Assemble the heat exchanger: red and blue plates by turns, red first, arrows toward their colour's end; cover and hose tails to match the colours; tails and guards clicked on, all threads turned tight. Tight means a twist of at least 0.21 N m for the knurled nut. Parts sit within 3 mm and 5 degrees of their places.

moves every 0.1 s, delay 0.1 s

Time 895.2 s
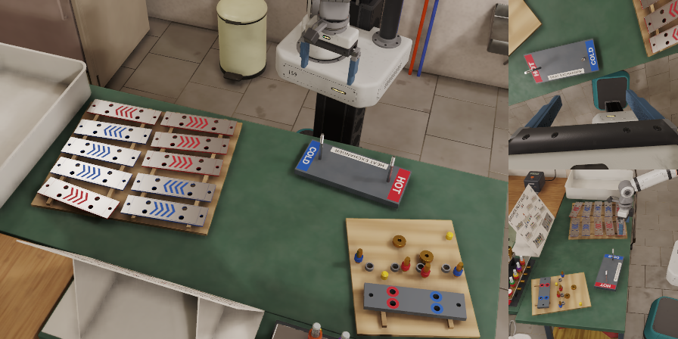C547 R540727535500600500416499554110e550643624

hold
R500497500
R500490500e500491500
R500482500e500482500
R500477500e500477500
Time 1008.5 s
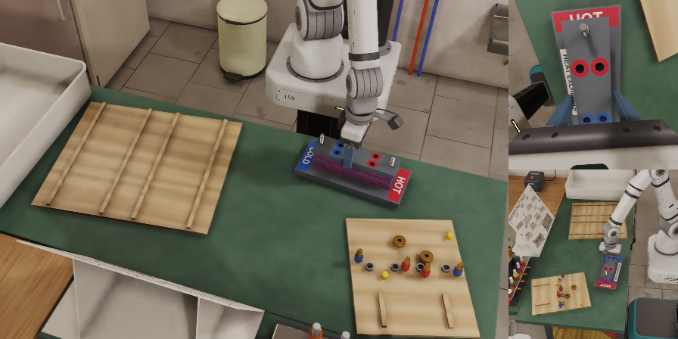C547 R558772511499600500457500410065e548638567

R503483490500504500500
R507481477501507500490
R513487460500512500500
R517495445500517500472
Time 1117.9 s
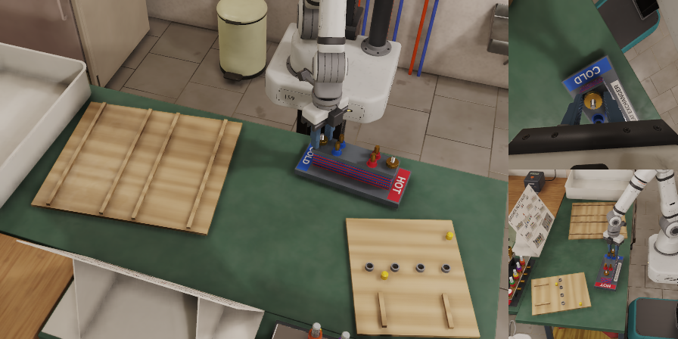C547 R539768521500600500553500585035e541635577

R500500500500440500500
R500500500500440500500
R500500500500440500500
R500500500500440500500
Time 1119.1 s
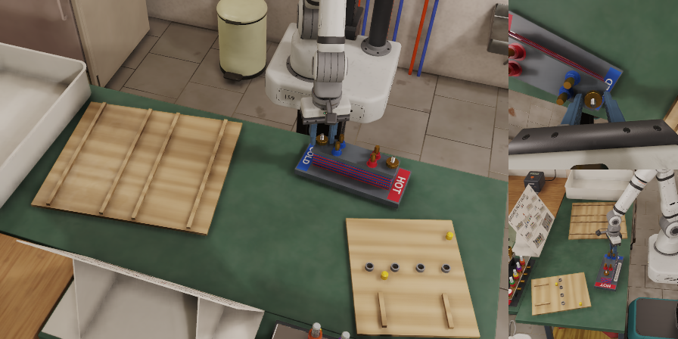C547 R539768520500600500405500468035e541635577

R500499501500440501500
R500500500500440500500
R500500500500440500500
R500500500500440500500
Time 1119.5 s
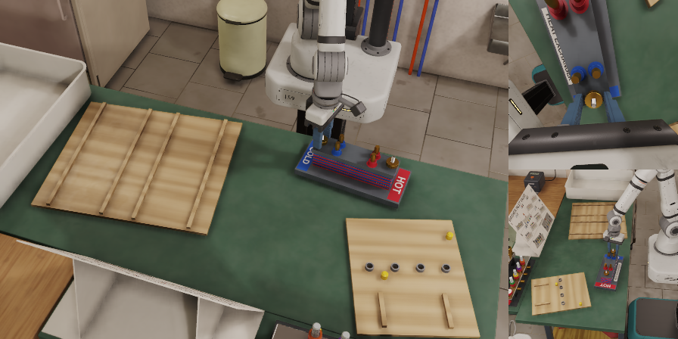C547 R539768521500600500462500408035e541635577

R500499500500440500500
R500499500499440500500
R500500500499440500500
R500500500500441501500
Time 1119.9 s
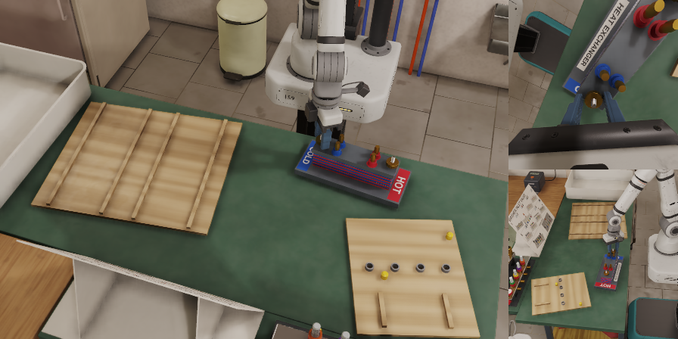C547 R539768521501600500544500410035e541634577

R500500500500449501500
R500500500500460500478
R500500500500478500500
R500500500500492500500
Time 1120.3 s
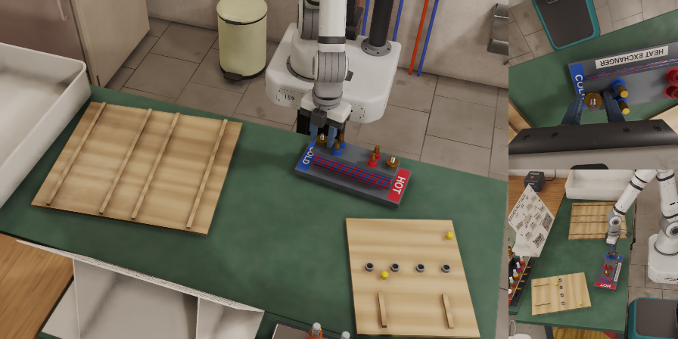C547 R539768521500600500591500458027e541635577

hold
R500500500500502500500
R500500500500514500500
R500500500500530500500
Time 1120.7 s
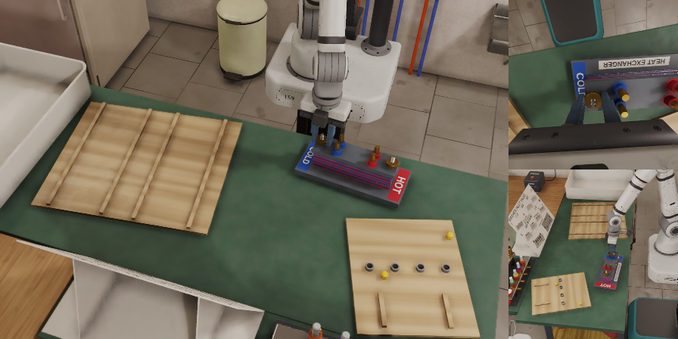C547 R539768521500600500590500457026e541635577

R500500500500545500500
R500500500500555500500
R500500500500560500500
R500500500500561500500
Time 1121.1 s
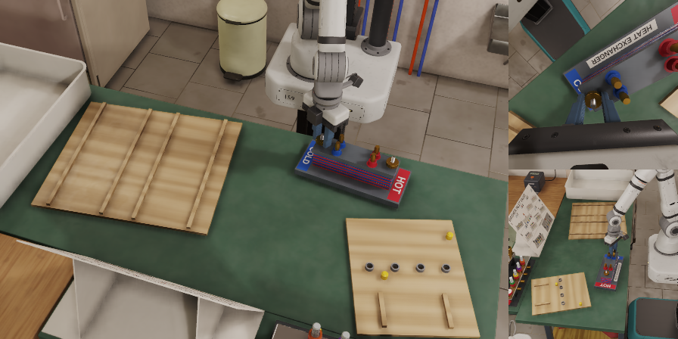C547 R539768520500600500544500410026e541635577

R500500500500561499500
R500500501500561499500
R500500501500561500500
R500500501500561500500
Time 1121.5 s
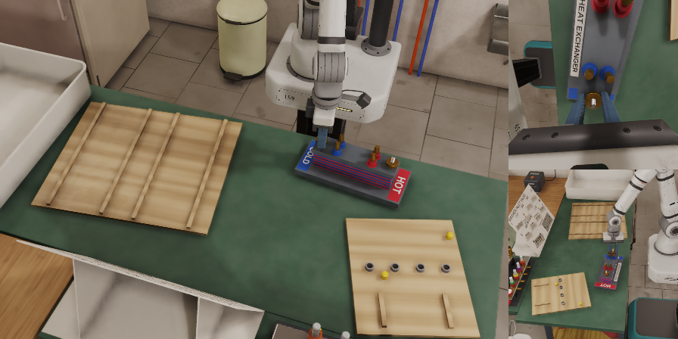C547 R539768520500600500451500413026e541635577

R500500501500561500500
R500500501500562500500
R500500501500562500500
R500500501500561499500
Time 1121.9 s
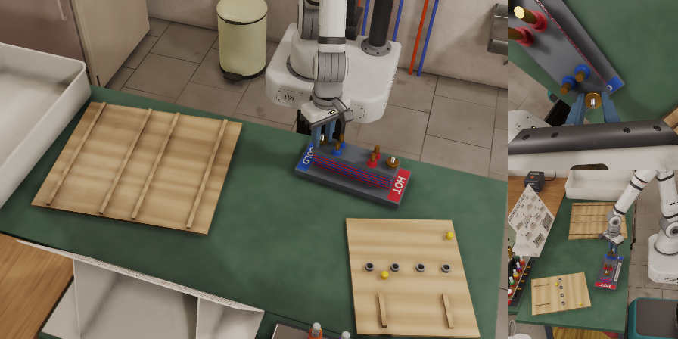C547 R539768520500600500404500471026e541635577

R500500501500561499500
R500500501500562499500
R500500501500562499500
R500500501500562499500
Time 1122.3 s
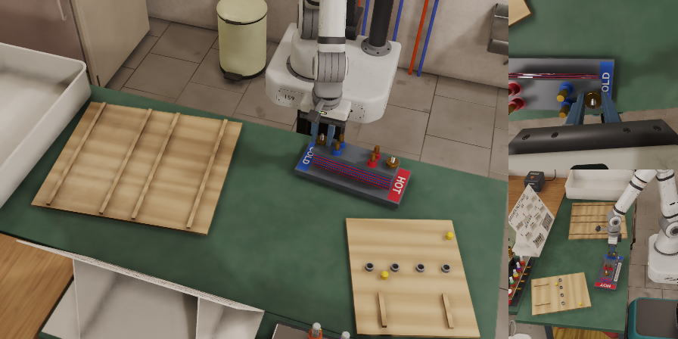C547 R539768520500600500416500554026e541635577

R500500501500562499500
R501500501500562499500
R501500501500562499500
R501500501500560499500
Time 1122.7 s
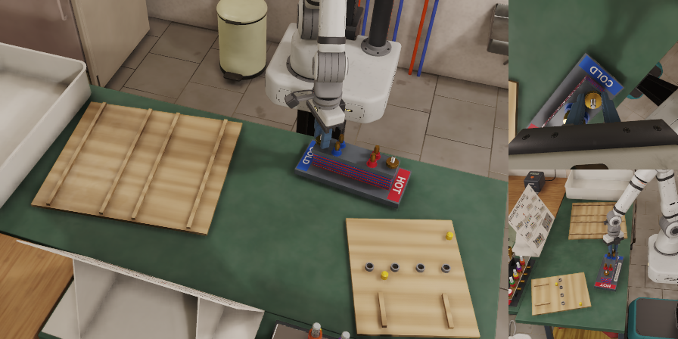C547 R539768520500600500486500599026e541635577

R501500501500552499500
R500500501500542500500
R499500501500525500500
hold
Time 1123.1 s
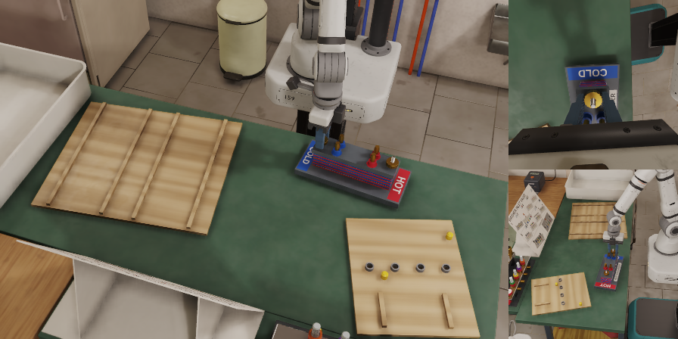C547 R539768520500600500550500587028e541635577

R500500501500503500500
R500500501500501500500
hold
hold
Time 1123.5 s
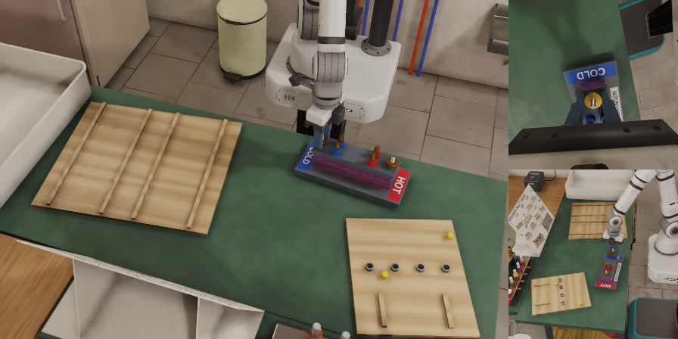C547 R539768520500600500554500584027e541635577

R500500501500513500500
R500500501500527500500
R500500501500534500500
R501500500500532500500
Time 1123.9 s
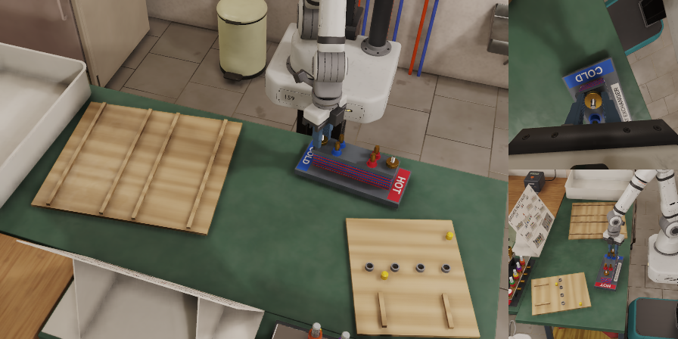C547 R539768521500600500576500565027e541635577

R501500500500522500500
hold
hold
hold
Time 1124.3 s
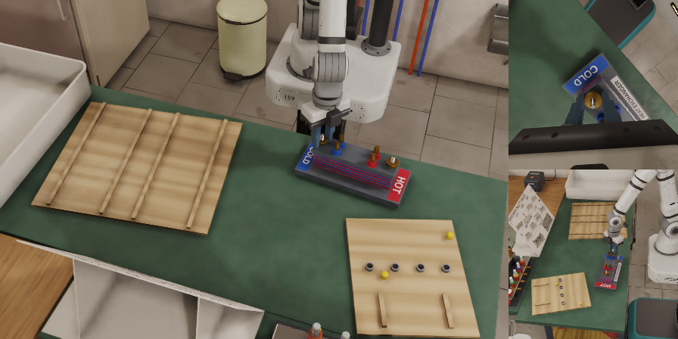C547 R539768520499600500587501550027e541635577

R500500501500501499510
R500500501500501499508
hold
R500500501501501500500
hold
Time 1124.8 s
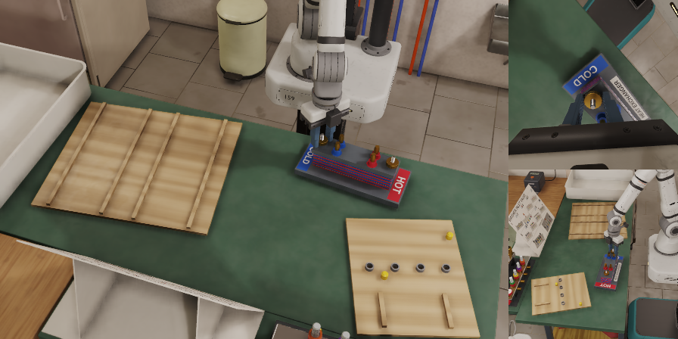C547 R539768521500600500587500550035e541635577

hold
hold
hold
R500496500
R500491499
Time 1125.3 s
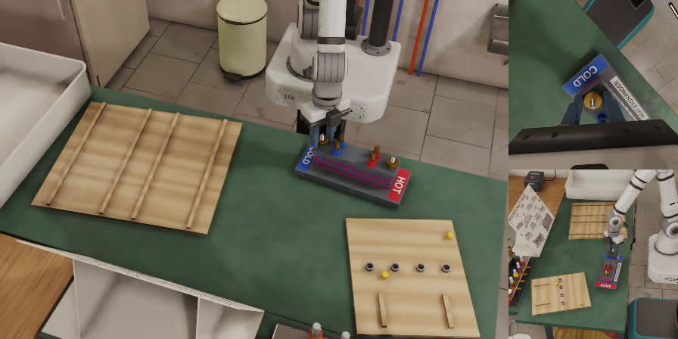C547 R539767521500600500587500549035e541634577

R503481498
R507474495500499500500
R518474485500497500500
R530481474500495500497
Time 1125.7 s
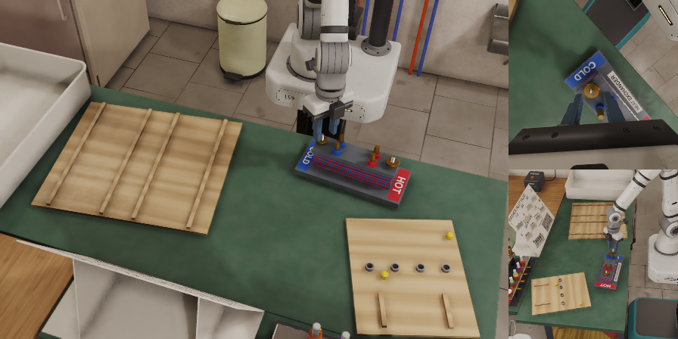C547 R542759518500600500586500551035e542633583

R542490464500494500500
R548497460500493500494
R551500459500493499500
R551500457500493499497
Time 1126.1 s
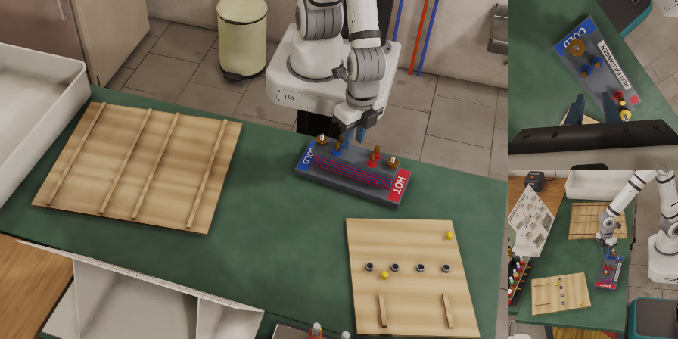C547 R563756500500600500580500559026e548636571

R551501457500493499500
R551504457500493499500
R551513457499493499500
R550524457499493500500
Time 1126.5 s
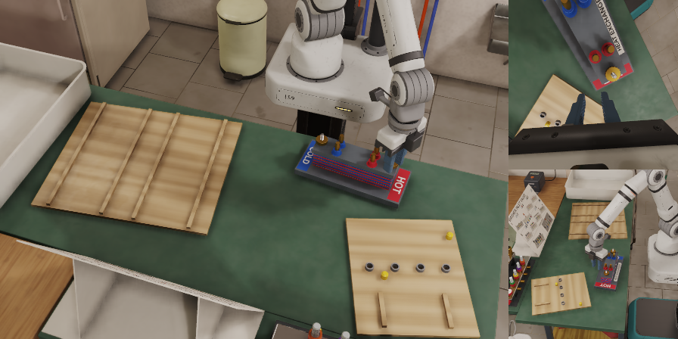C547 R584760482500600500574500567026e558644556

R550535457500493500500
R550541457500493499500
R546541460499493499500
R540536466499494499500
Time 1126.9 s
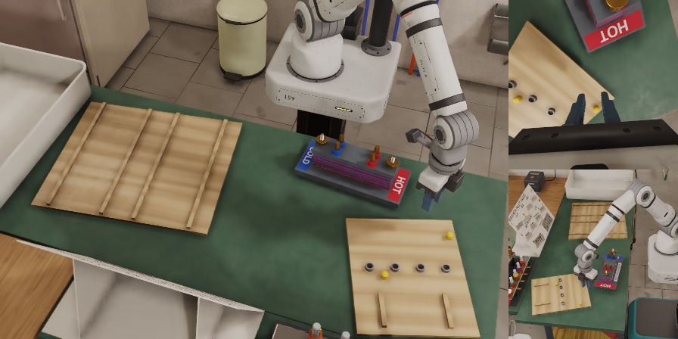C547 R602774467499600501568500573026e571662537

R527525477499496499500
R515514487
R504505495499499500500
R501501499
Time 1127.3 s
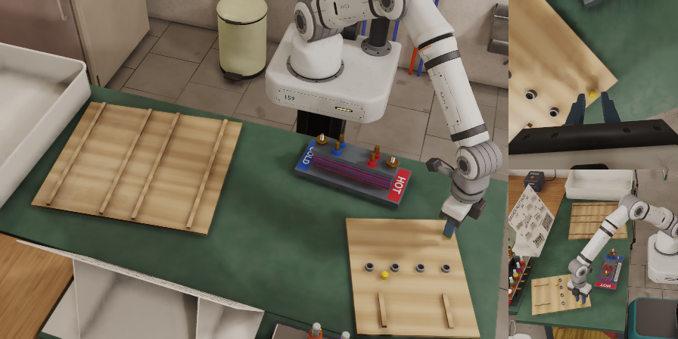C547 R609781460499600500565500576026e576671531

hold
hold
R499502500
R499505499
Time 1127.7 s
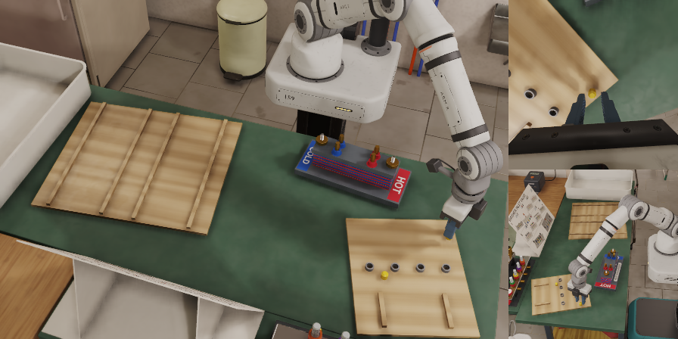C547 R609781460500600500565500576026e576671531

R499509499
R499512499
R499510500
R500506500
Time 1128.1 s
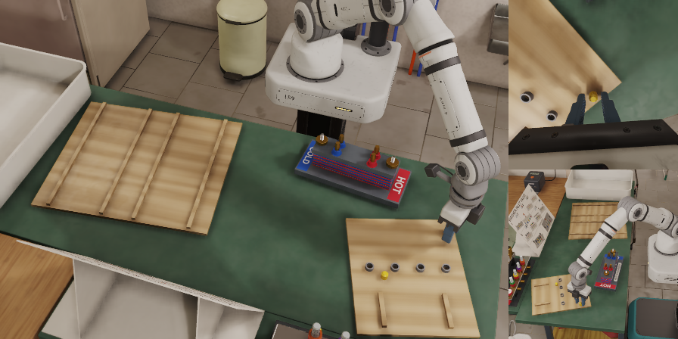C547 R609785460500600500565500576026e577673529

hold
hold
R500500500500500499474
hold
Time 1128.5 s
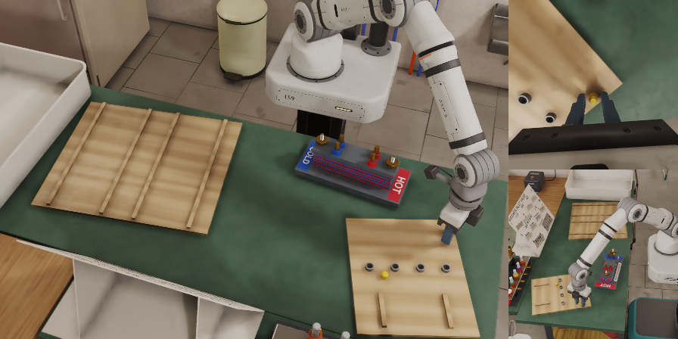C547 R609786460500600500565500576022e577673529

hold
hold
hold
hold
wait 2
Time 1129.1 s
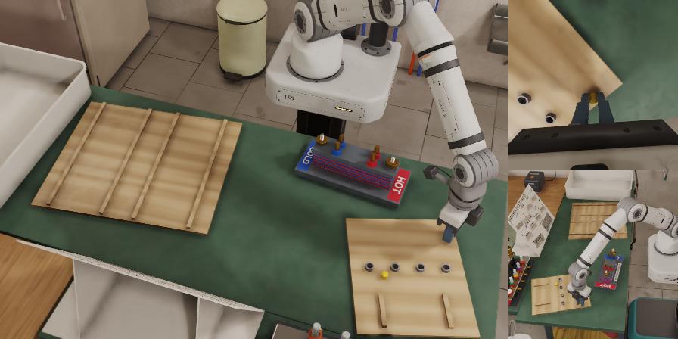C547 R609786460500600500565500576013e576673529

R500497501
R500493501
R498482503
R494472508
R485462520
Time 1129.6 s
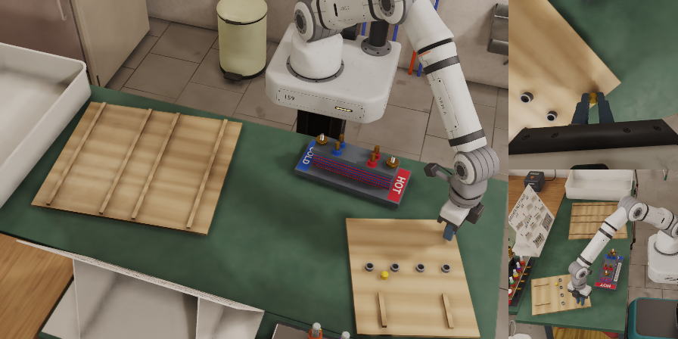C547 R609781461501600500565500576013e575669532

R477459532
R469459543
R464463550501499501500
R462473552
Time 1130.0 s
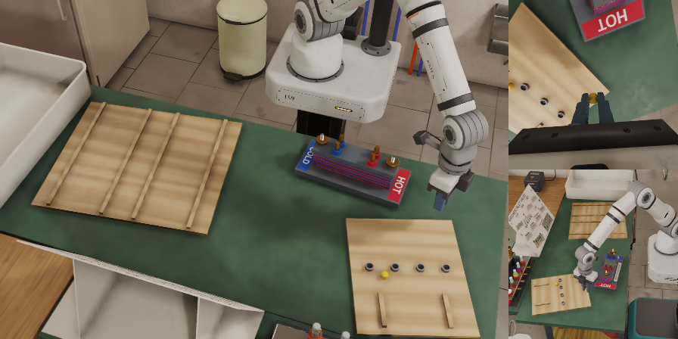C547 R597763477501600499564500576013e566651548

R463485551
R466494547
R471498541
R480500528500499500500
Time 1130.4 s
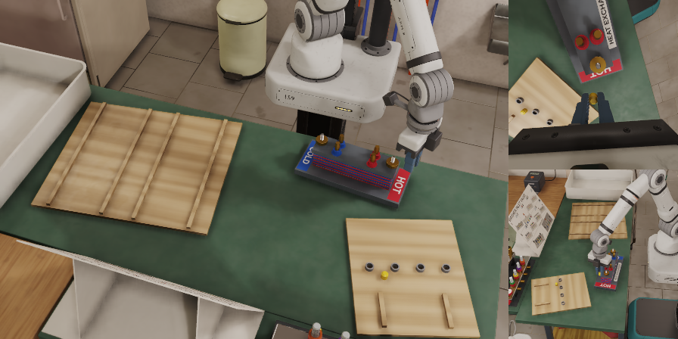C547 R584759495500600500564500577013e557640564

R489501515
hold
R499500501
hold
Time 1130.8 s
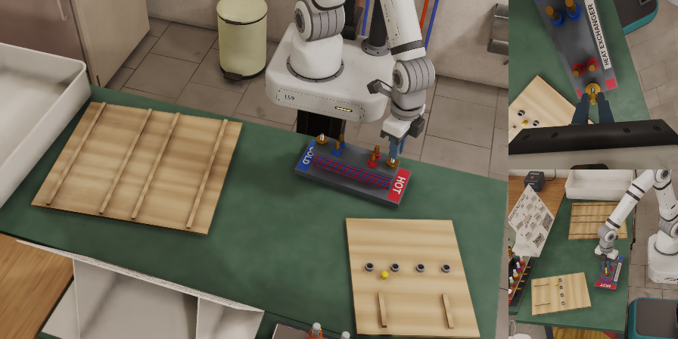C547 R580759500500600500563500577013e555639567

hold
R500502500
R500504501
R499505501
R499504501
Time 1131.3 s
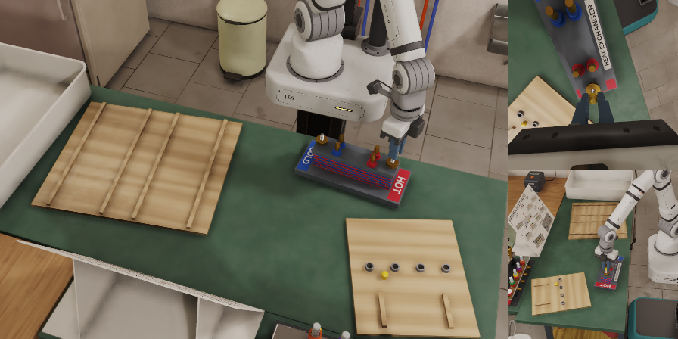C547 R580760501500600500563500577013e556639566

R499503501
R499503501
R500503500
R500504500
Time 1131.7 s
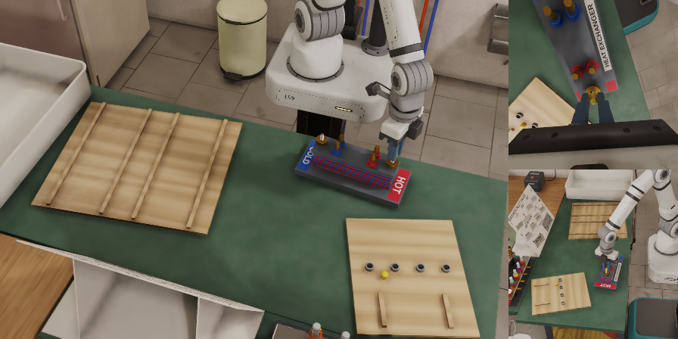C547 R580761501501600499563500577013e556639566

hold
R500502500
hold
hold
